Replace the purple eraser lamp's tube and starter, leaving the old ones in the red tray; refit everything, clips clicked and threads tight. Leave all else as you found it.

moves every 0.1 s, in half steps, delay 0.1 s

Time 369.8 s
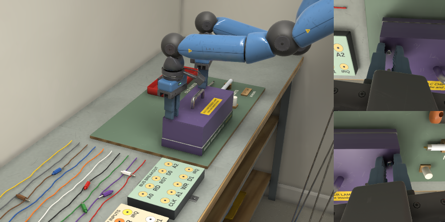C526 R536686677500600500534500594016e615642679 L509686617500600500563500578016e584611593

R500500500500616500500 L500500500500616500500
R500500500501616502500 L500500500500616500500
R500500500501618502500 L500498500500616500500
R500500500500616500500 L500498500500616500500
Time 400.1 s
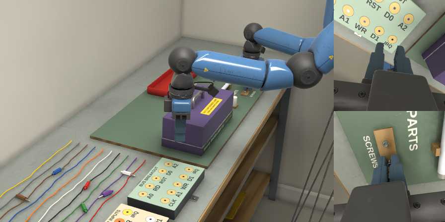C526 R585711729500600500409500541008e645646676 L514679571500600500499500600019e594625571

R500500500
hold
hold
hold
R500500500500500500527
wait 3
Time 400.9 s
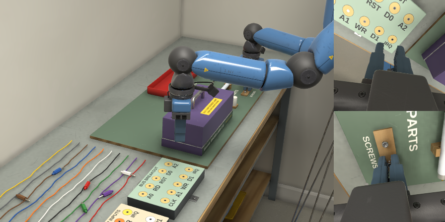C526 R585711729500600500409500541009e645646676 L514679571500600500499500600019e594625571

hold
hold
R500488500
R500470500
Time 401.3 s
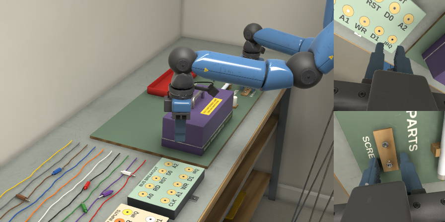C526 R585711729500600500409500541035e645646676 L514679571500600500499500600019e594625571

R494460487498500501500
R480460465494500502500
R464464444493500504500
R452466427493500504500
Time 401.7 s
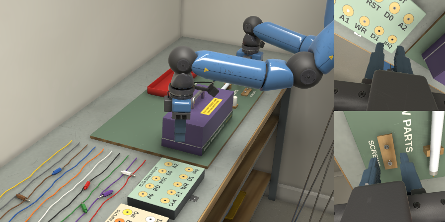C526 R582702724499600498409500541035e646646676 L515679571500600500499500600019e594625571

R448466416490500504500
R445464413490500504500
R442464412490500504500
R442464412490500504500
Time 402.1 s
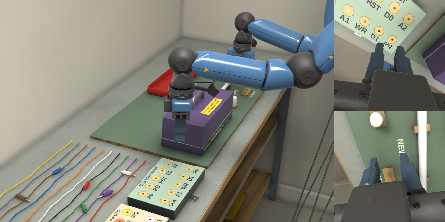C526 R570694705496600492409500541035e645646677 L514679571500600500499500600019e594625571

R443464414488500505500
R443466414488500505500
R442466412490500504500
R442464412491500505500
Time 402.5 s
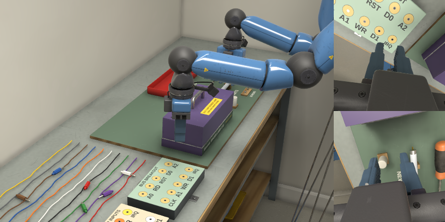C526 R559688688494599485409500541035e639646680 L514679571500600500499500600019e594625571

R444464411490500506500
R444464411488500505500
R443464414488500505500
R443464414490500504500
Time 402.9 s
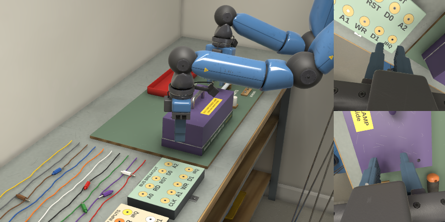C526 R545679666490597477409500541035e629645680 L514679571500600500499500600019e594625571

R445464415490500504500
R449466423491500505500
R460480439493500504500
R476502463494500502500
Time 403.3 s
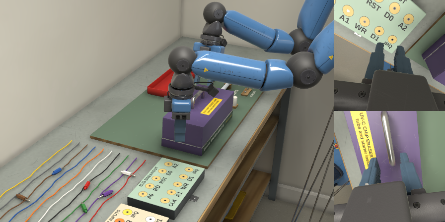C526 R533672649487595471409500541035e617642676 L514679571500600500499500600019e594625571

R488510484494500502500
hold
R501500502
hold
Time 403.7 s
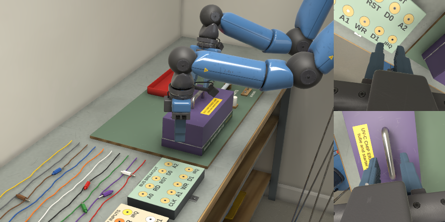C526 R531673645486594469409500541035e614642675 L514679571500600500499500600019e594625571

hold
R499512496
R498524491
R496530490
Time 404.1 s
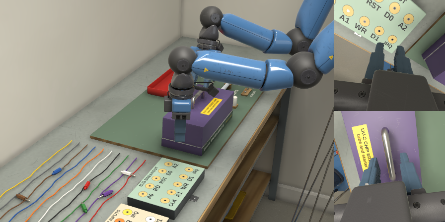C526 R531675645486594469409500541035e615642675 L514679571500600500499500600019e594625571

R495530488501500502500
R496528490
R496524493
R499512496
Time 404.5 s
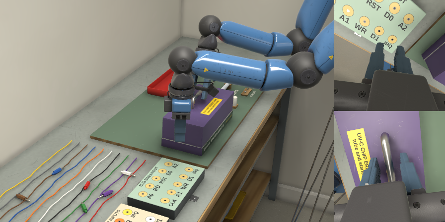C526 R530682642486594469409500541035e615642674 L514679571500600500499500600019e594625571

hold
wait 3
R500500500500500500466
hold
hold
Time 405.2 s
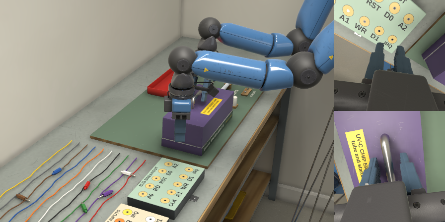C526 R530683642486594469409500541035e615642674 L514679571500600500499500600019e594625571

hold
hold
hold
hold
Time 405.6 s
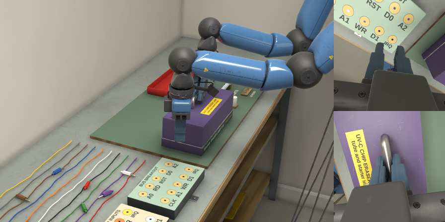C526 R530683642486594469409500541012e615642674 L514679571500600500499500600019e594625571

hold
R500492500
R500478500
R500454500
R500434500
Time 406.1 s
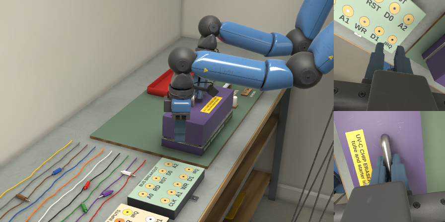C526 R530680642486594469409500541012e615642674 L514679571500600500499500600019e594625571

R500418500
R498410501
R481424509
R458454518
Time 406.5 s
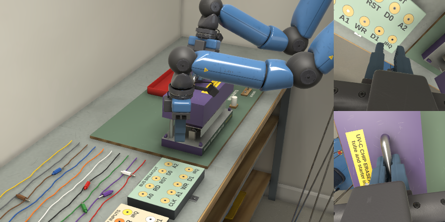C526 R529662642486594469409500541012e610640673 L514679571500600500499500600019e594625571

R437480528
R427494535
R424502537
R424508535
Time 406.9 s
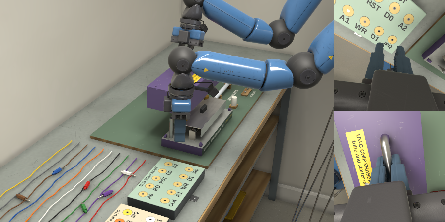C526 R515659649486594469409500540011e598635674 L514679571500600500499500600019e594625571

R428518533
R433532532
R440546529
R449558523
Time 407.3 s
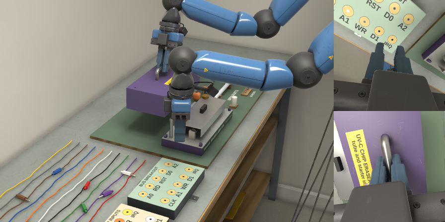C526 R499665656486594469409500541011e586627677 L514679571500600500499500600019e594625571

R459568520
R471574515
R482570510
R491558505
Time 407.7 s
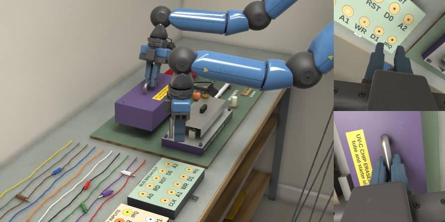C526 R490681660486594469409500541011e579621679 L514679571500600500499500600019e594625571

R498544501
R503530500
R503516500
hold
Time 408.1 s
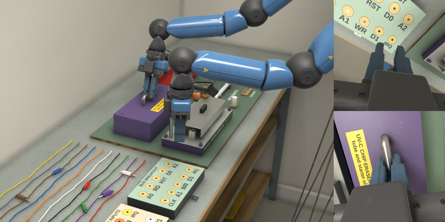C526 R489691660486594469409500541011e576618679 L514679571500600500499500600019e594625571

hold
R502502499500500500525 L503500500500500500516
hold
hold
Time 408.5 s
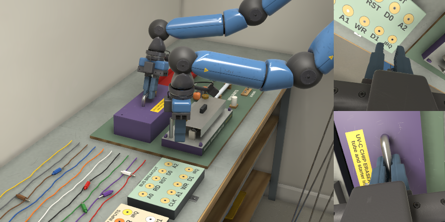C526 R489691660486594469409500541011e575617679 L515679571500600500499500600019e595625571

L500498500
hold
hold
R501496502
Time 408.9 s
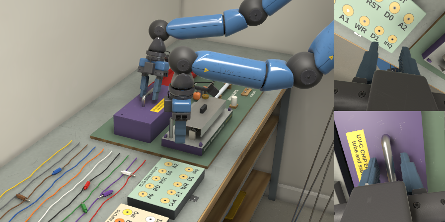C526 R489691660486594469409500541036e575617679 L515679571500600500499500600035e595625571

R504480507
R506464513500504500500
R508458515499520493500
R509462513498540486500
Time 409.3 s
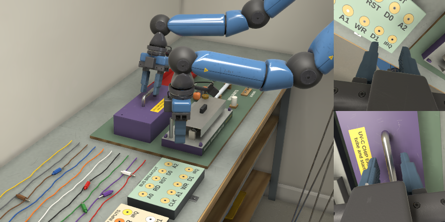C526 R490686662486594470410500544036e577619679 L515679571500600500499500600035e595625571

R513466512497566479500
R522476510496588471500 L500500500500504500500
R532486506494596468500 L501500513500526500500
R540494503495598470500 L502502527500550500500
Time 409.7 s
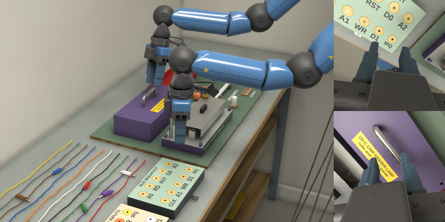C526 R494679665487596475448515584036e581623679 L515679571500600500503500600035e594625571

R547500502496598471500 L506502543498576501500
R549504502498600473500 L506502553498596501500
R548504503497600476500 L506502559500604500500
R547504502499600477500 L506504559500606500500
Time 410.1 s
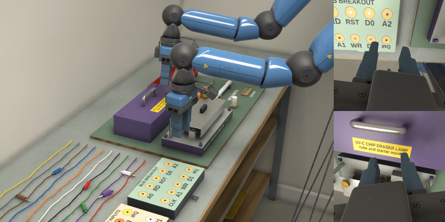C526 R504680665491598480524521595036e588629678 L515680582500600500561500579035e595626575

R548506500499600477500 L505504557500606500500
R548506500500602479500 L505504557500606500500
R548504500501602483500 L505504557500606500500
R548504500501602483500 L505504557500606500500
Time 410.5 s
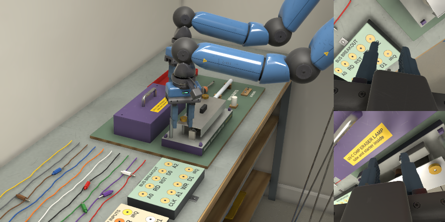C526 R515681665493599486586513549036e597634677 L516681595500600500600500510035e596626581

R548504500502602485500 L505502557500606500500
R548504500504602486500 L505502557500604500500
R549506502502602487500 L506504556500606500500
R548504503504602489500 L506504556502606499500
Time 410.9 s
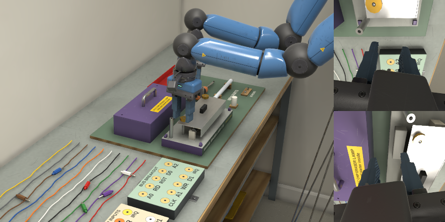C526 R526682665496600493596502474036e605638676 L518682607500600500575500434035e595624586

R547504502505602490500 L505504557502604499500
R545504500506598492500 L503502556500600500500
R538504501506580495500 L504502544500582500500
R527502500506556498500 L504502531501560502500
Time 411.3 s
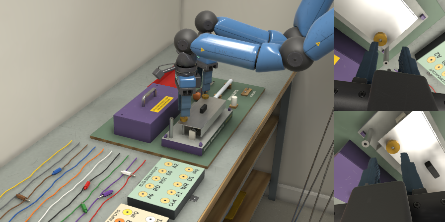C526 R536683666499600498553499415036e613641676 L519683620500600499508499400035e594622592

R514500498503530497500 L502500517501532502500
R504500499
hold
hold
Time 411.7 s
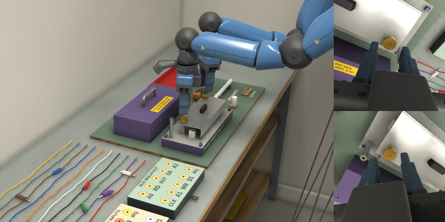C526 R538683666500600500535500406036e616642676 L519683623500600500487500401035e594621594

hold
hold
hold
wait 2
R502510499500500500497 L500512500
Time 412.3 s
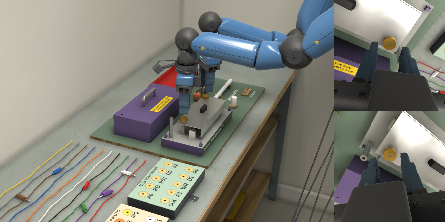C526 R538683666500600500536500407036e616642676 L519683623500600500488500401035e594621594

R502524499 L500524500
R502528499 L500526500
R500526500 L500524500
R500524500 L500522500
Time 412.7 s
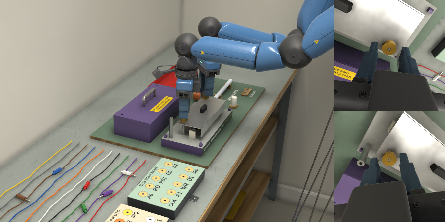C526 R539688666501600500536500407033e616642676 L519688623500600500488500401035e593621594

R500518500 L500516500
L502508499
L500502500
R500500500
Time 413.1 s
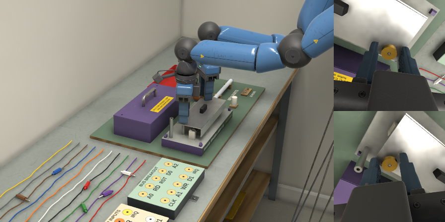C526 R538691666500600500536500407033e617642676 L519691623500600500488500401035e593620594

hold
R500500500500500500467 L500500500500502500464
hold
R502498499 L502498499500500500500
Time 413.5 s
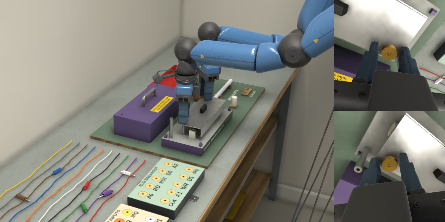C526 R538691666500600500536500407033e617642676 L519691623500600500487500401035e593620594

hold
L500500500
hold
R502498499500492500500 L500500500500492500500
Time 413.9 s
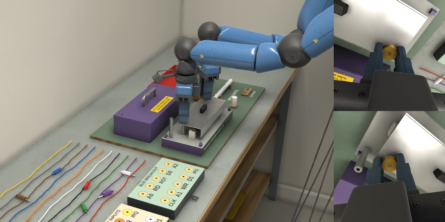C526 R538691666500600500536500407024e617642676 L519691623500600500487500401022e593620594

R502498499500452500500 L500500500500452500500
R502498499500408500500 L500500500500410500500
R502498499500390500500 L502500499500390500500
R502498499500386500500 L503500500500386500500
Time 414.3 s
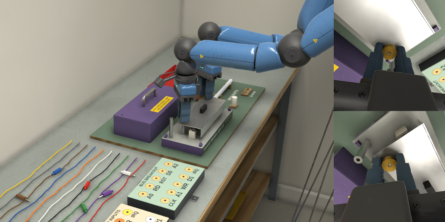C526 R538691666500600500574500433024e617642676 L519691623500600500534500406022e593620594

R502498499500386500500 L501500502500386500500
R502498499500386500500 L501500502500388500500
R502498499500386500500 L501500502500388500500
R502498499500386500500 L501500502500386500500
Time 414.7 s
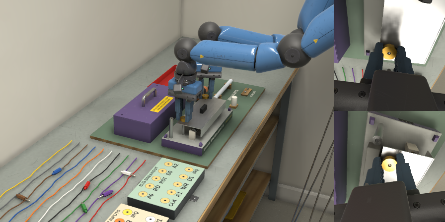C526 R538691666500600500599500513024e617643676 L519691622500600500594500465022e593620594

R502498499500384500500 L501500502500386500500
R502498499500384500500 L500500500500386500500
R502498499500386500500 L500500500500386500500
R502498499500386500500 L500500500500386500500
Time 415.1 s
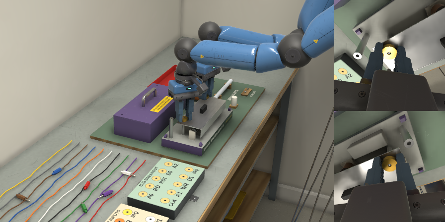C526 R538691666499600500553500585024e617643676 L519691622500600500587500550022e593620594

R502498499500386500500 L500500500500386500500
R503498500500386500500 L498500501500386500500
R503498500502386499500 L498500501500386500500
R503498500502386499500 L500500500498386501500
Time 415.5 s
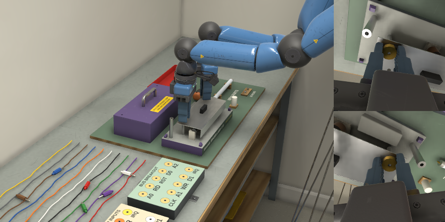C526 R538691666499600500470500595024e617643676 L519691623500600500518500598022e593620594

R503498500502386499500 L500500500498388501500
R503498500502386499500 L499500498500388500500
R503498500500386500500 L499500498500386500500
R503498500500386500500 L499500498498386501500
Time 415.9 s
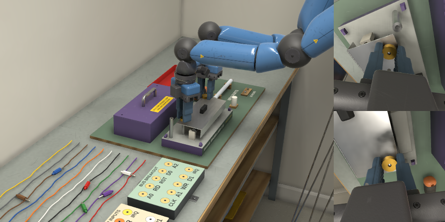C526 R538691666500600500408500538024e617643676 L519691623500600500436500577022e593620594

R503498500500386500500 L499500498498386501500
R503498500501386502500 L499500498498386501500
R503498500501386502500 L499500498500386500500
R503498500500392500500 L502500499500394500500
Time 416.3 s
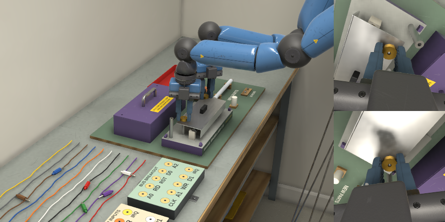C526 R538691666500600500411500454024e617643676 L519691623500600500400500500022e593620594

R502498499500434500500 L502500499499436498500
R502498499500478500500 L502500499499478498500
hold
hold
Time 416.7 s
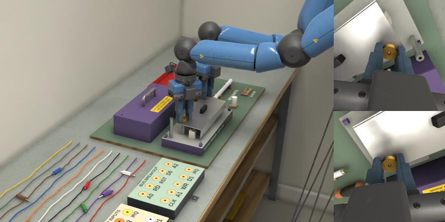C526 R538691666500600500437500422024e617643676 L519691623500600500408500461022e593620594

R502498499500500500510 L502500499500500500511
hold
hold
hold
hold
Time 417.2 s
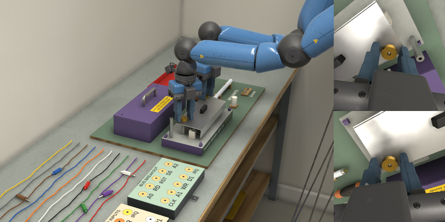C526 R538691666500600500437500422034e617643676 L519691623500600500408500461033e593620594

hold
R500500503500508500500 L498498501500508500500
R500500503500548500500 L498498501500550500500
R500500500500592500500 L500500500500592500500
